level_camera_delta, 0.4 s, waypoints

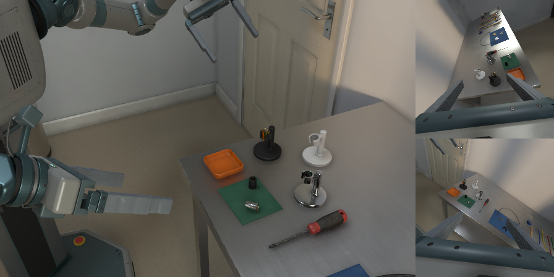R -126 503 499, 69 58 44, 67 -27 -69, 128. L 57 564 1121, 53 59 -61, -85 31 -43, 128. Camera 855, -2 62 78, 100 3 0

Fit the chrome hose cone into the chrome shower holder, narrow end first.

R499500499500500500500 L530548361515482525500
